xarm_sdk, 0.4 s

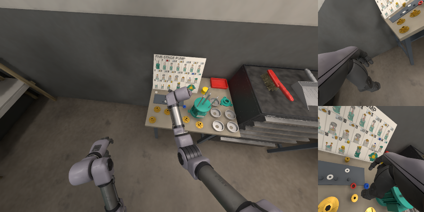R 642 -238 901, 3 4 -100, 75 -67 0, 42, tips 15 6 124, 24 83 126, 5 43 75, -11 40 66, -27 37 60. L 346 262 915, -1 6 -100, -100 2 1, 59, tips 15 -10 125, 24 -84 126, 5 -84 125, -14 -85 122, -36 -84 109. Base. Camera 225 -9 1574, 48 -7 -87, -14 -99 0
right.set_servo_cartesian([641.6, -238.2, 900.8, 179.9, -2.9, 48.3])
right.set_gripper_position(374)
right.move_thumb(15.4, 5.9, 124.2)
right.move_index(23.8, 83.2, 125.6)
right.move_middle(5.0, 43.2, 74.6)
right.move_ring(-11.3, 40.0, 66.0)
right.move_little(-26.9, 37.1, 59.6)
left.set_servo_cartesian([346.3, 262.0, 914.7, 179.2, 3.2, -91.2])
left.set_gripper_position(527)
left.move_thumb(15.2, -9.7, 124.7)
left.move_index(23.9, -84.2, 125.8)
left.move_middle(5.0, -84.1, 125.1)
left.move_ring(-14.2, -84.9, 121.6)
left.move_little(-35.9, -84.3, 109.4)
base.move(0.0, 0.0, 0.0)

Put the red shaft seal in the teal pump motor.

right.set_servo_cartesian([641.1, -241.1, 841.5, 180.0, -0.3, 53.6])
right.set_gripper_position(284)
right.move_thumb(15.4, 11.7, 124.2)
right.move_index(23.5, 75.1, 125.6)
right.move_middle(5.0, 43.2, 74.5)
right.move_ring(-11.2, 40.1, 65.8)
right.move_little(-26.8, 37.1, 59.5)
left.set_servo_cartesian([346.2, 262.0, 914.6, 179.2, 3.2, -91.2])
left.set_gripper_position(529)
left.move_thumb(15.3, -9.4, 124.7)
left.move_index(23.6, -84.4, 125.8)
left.move_middle(5.0, -84.2, 125.1)
left.move_ring(-14.4, -84.6, 121.6)
left.move_little(-35.5, -84.4, 109.4)
base.move(0.0, -0.1, 0.0)
